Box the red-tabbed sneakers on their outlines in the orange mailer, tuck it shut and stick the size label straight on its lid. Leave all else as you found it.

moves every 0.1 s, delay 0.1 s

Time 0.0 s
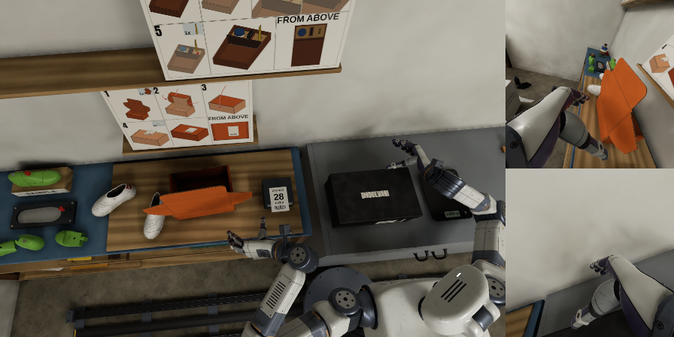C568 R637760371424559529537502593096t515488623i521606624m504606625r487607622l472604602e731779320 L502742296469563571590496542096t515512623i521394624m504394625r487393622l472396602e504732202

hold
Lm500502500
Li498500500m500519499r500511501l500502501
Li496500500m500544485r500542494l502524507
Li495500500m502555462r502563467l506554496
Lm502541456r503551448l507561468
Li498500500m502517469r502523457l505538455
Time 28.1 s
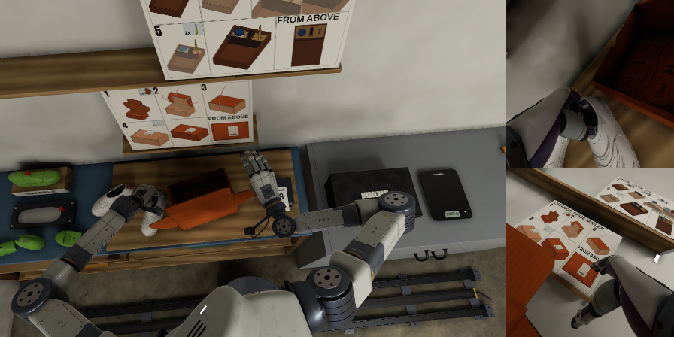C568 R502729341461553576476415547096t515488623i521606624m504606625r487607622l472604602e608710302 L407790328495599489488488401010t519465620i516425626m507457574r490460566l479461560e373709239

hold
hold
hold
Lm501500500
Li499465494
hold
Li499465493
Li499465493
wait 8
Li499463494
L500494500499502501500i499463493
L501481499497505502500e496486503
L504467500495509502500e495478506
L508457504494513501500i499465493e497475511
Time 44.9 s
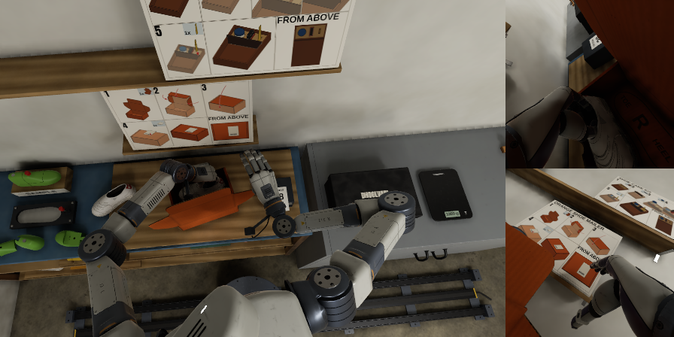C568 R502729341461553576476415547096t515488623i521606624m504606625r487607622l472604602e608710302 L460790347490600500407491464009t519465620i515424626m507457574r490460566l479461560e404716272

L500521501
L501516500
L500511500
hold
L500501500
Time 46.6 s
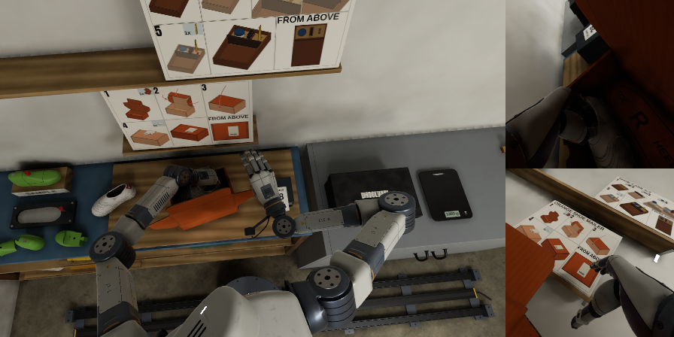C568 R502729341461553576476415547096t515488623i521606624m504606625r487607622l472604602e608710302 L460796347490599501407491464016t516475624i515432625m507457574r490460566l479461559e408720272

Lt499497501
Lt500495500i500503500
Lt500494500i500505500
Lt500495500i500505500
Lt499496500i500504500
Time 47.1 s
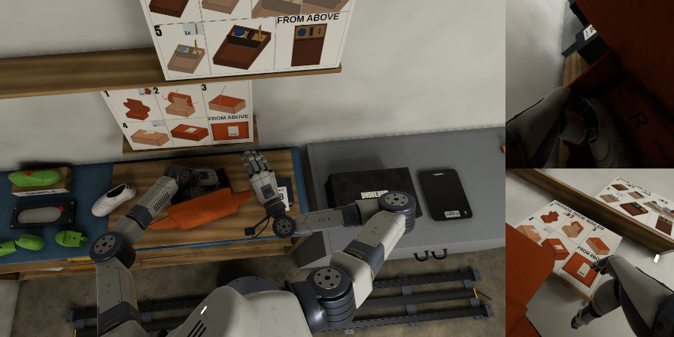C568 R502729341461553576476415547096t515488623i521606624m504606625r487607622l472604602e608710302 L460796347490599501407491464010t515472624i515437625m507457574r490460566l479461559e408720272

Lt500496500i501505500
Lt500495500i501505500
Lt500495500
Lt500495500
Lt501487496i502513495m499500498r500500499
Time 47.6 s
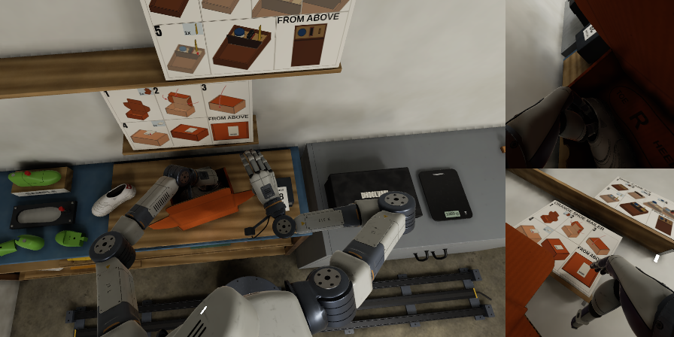C568 R502729341461553576476415547096t515488623i521606624m504606625r487607622l472604602e608710302 L460796347490599501407491464000t515465625i516444625m507457574r490460566l479461559e408720272

Lt502476490i504524489m500500497r500500497l501500497
Lt499501500i499497501m499500500r501500500l500500501
Lt500504501m500500502r500500501
Li499494502m500500502l500500502
Ll501500501
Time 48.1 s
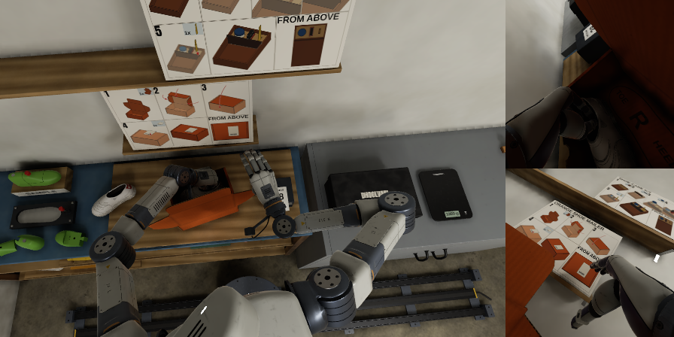C568 R502729341461553576476415547096t515488623i521606624m504606625r487607622l472604602e608710302 L460796347490599501407491464000t515461624i516445625m506457574r490460566l478461559e408720272

hold
hold
Li500501500l500499501
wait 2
L500488500
L500475500
L500465501l500500499
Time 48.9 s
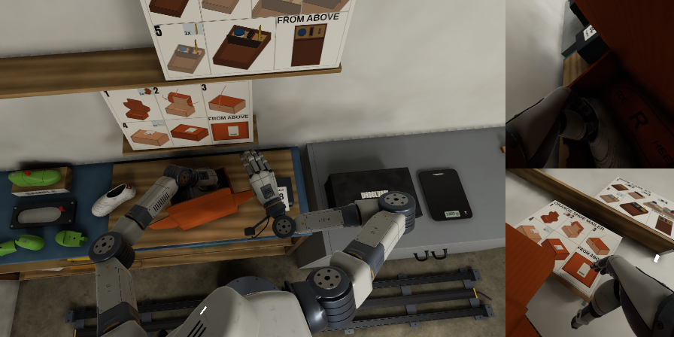C568 R502729341461553576476415547096t515488623i521606624m504606625r487607622l472604602e608710302 L460791347490599501407491464000t515463624i516444626m506457574r490460566l479460561e405718272

L499464501500499501500e487479503
L497472504502499502500
L492482509505498503500
L483493519511497506500
L472498529518496511500
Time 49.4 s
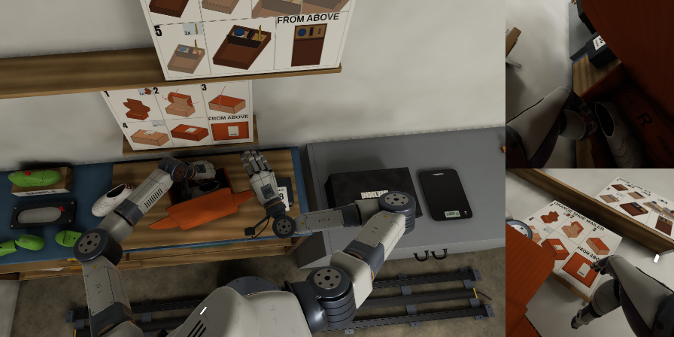C568 R502729341461553576476415547096t515488623i521606624m504606625r487607622l472604602e608710302 L458779350486599506409490461000t515463624i516444626m506457574r490460566l479460560e400710272

L465499534524497513500
L465497533527499514500
L467495529527500514500
L471493524525502512500
L474493518524504511500
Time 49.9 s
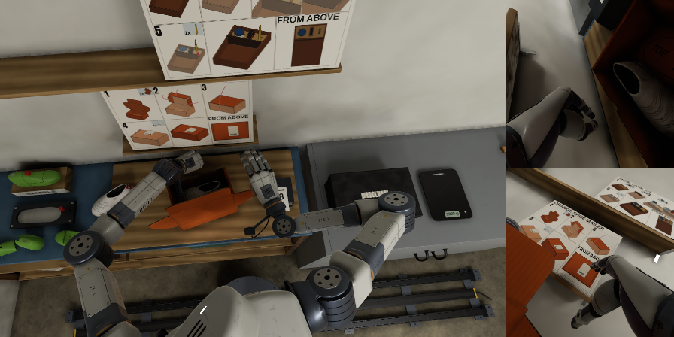C568 R502729341461553576476415547096t515488623i521606624m504606625r487607622l472604602e608710302 L440777367464582544413487453000t515463624i516444626m506457574r490460566l479460560e395710268

L476492515523506511500
L477491511523507512500
L479490510523508512500
L479491506524510513500
L479490503525513515500
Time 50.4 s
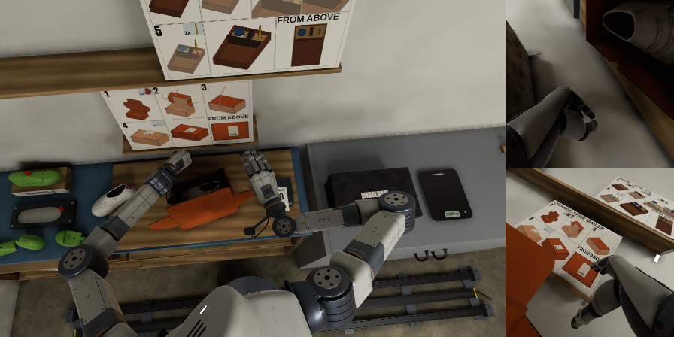C568 R502729341461553576476415547096t515488623i521606624m504606625r487607622l472604602e608710302 L426770376458544579409487460000t515463624i516444626m506457574r490460566l479460560e391720258

L480491498524516517500
L481492495523517518500
L483495491521519518500
L485498487520520519500
L486500483517521521500
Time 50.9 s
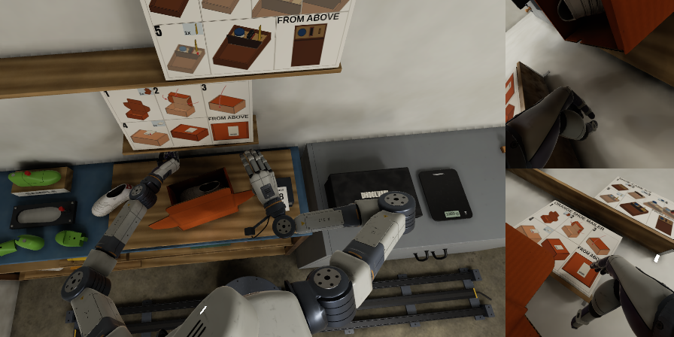C568 R502729341461553576476415547096t515488623i521606624m504606625r487607622l472604602e608710302 L418765373481499598407469481000t515463624i516444626m506457574r490460566l479460560e389731245

L486503480515521522500
L485505478512522523500
L485508477509522524500
L483510476506521526500
L482512475503520527500
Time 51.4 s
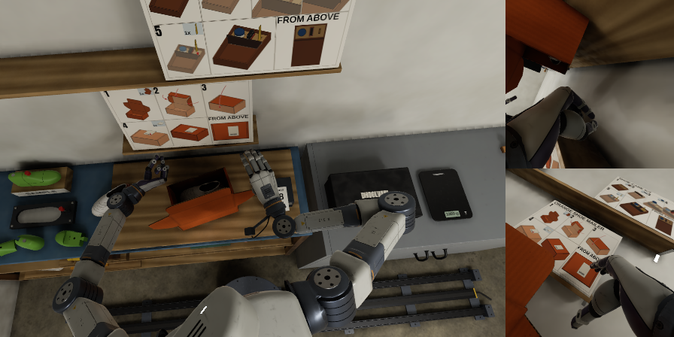C568 R502729341461553576476415547096t515488623i521606624m504606625r487607622l472604602e608710302 L413767362520480596422437503000t515463624i516444626m506457574r490460566l479460560e383726241

L480513474500519528500
L478513475498518528500
L476514477495517529500
L475514478494515529500
L474512481492513530500
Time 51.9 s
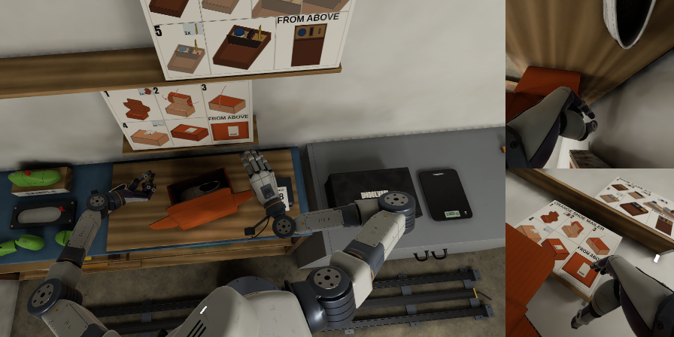C568 R502729341461553576476415547096t515488623i521606624m504606625r487607622l472604602e608710302 L403775348555503583467409525000t515463624i516444626m506457574r490460566l479460560e374713240

L473512482490511531500
L474509485489510530500
L473509487489509530500
L473506491488507531500
L474505494487506531500e506470523
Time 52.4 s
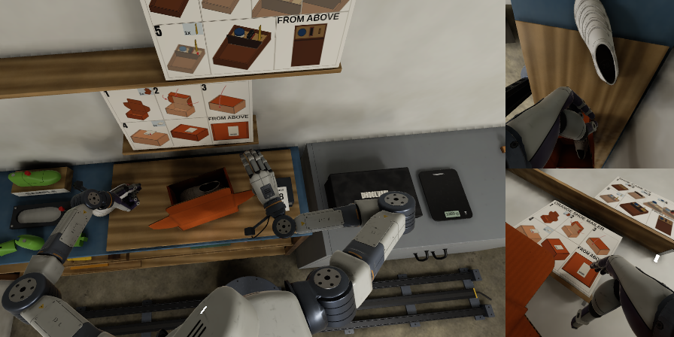C568 R502729341461553576476415547096t515488623i521606624m504606625r487607622l472604602e608710302 L389782339556548567524413543000t515463624i516444626m506457574r490460566l479460560e371698244

L475502497487504531500
L477501499487503531500
L479499502487503531500
L480498505486503532500
L481497508486502532500
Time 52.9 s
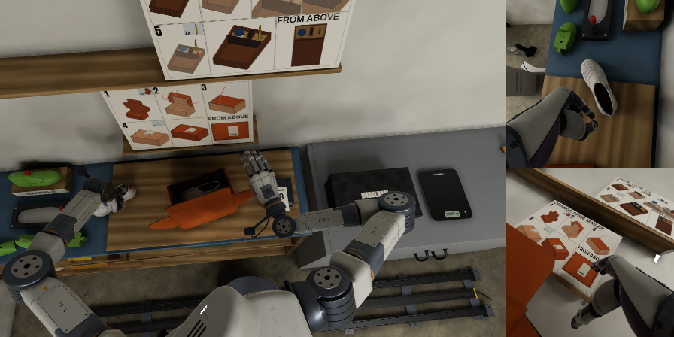C568 R502729341462553576476415547096t515488623i521606624m504606625r487607622l472604602e608710302 L375785336523585548566450556000t515463624i516444626m506457574r490460566l479460560e379688259

L484496509487501531500e533509534
L488495510489501527500e531515528
L493497508491500521500e527520521
L496498507494500516500
L498500504496500510500
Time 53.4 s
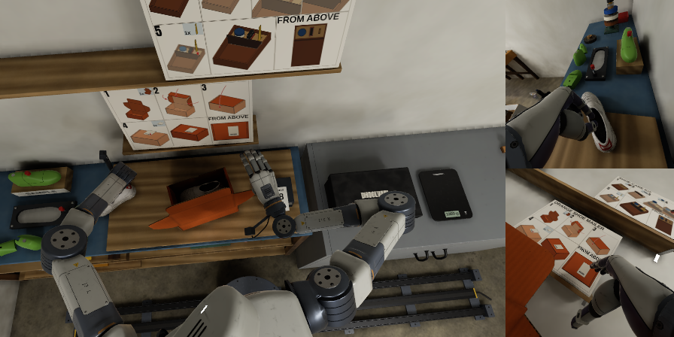C568 R502729341462553576476415547096t515488623i521606624m504606625r487607622l472604602e608710302 L366783339482594529580497560000t515463624i516444626m506457574r490460566l479460560e393694272

L499500502498500505500
hold
hold
hold
hold
L502509499
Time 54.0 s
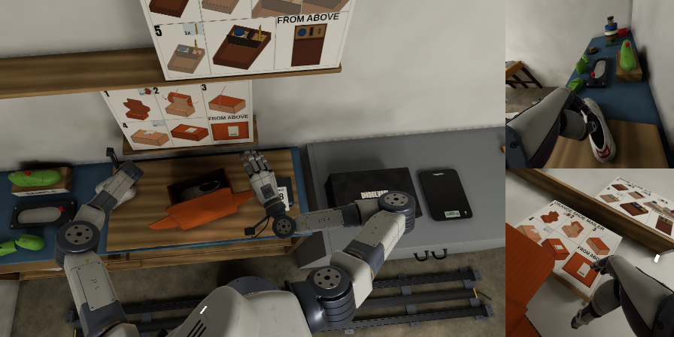C568 R502729341461553576476415547096t515488623i521606624m504606625r487607622l472604602e608710302 L365783340475593526580504560000t515463624i516444626m506457574r490460566l479460560e395695274

L503517497500501500500
L503521497
L501520498
L500520499
L500520499
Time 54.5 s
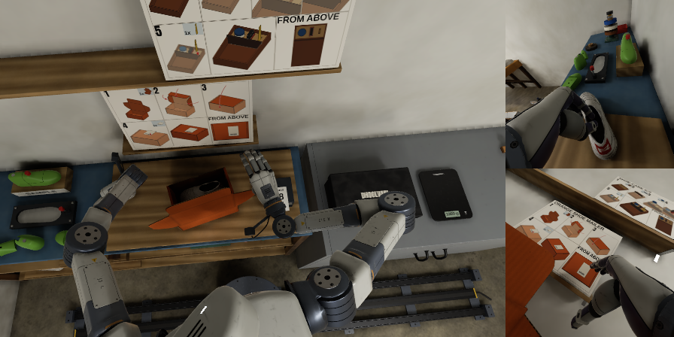C568 R502729341461553576476415547096t515488623i521606624m504606625r487607622l472604602e608710302 L366792339476593526581504559000t515463624i516444626m506457574r490460566l479460560e399702274

L500518500
L500515500
L501509500
Lt499501501
L501502500t498501501
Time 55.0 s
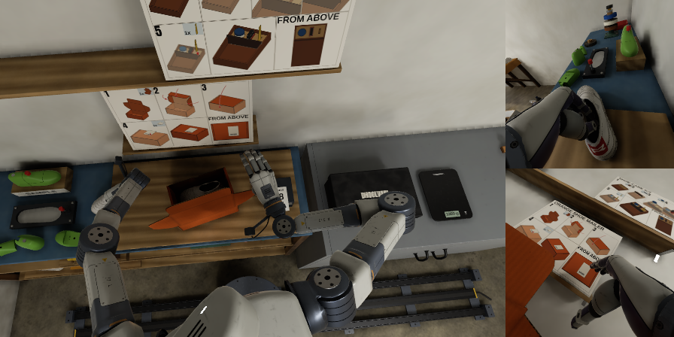C568 R502729341461553576476415547096t515488623i521606624m504606625r487607622l472604602e608710302 L366798339476593526580504559000t516463625i516444626m506457574r490460566l479460560e402707275

hold
Lt498506500i499494499
Lt498520500i498479499
Lt498536498i499464497
Lt498536497i499462497
Lt499534496i498464496
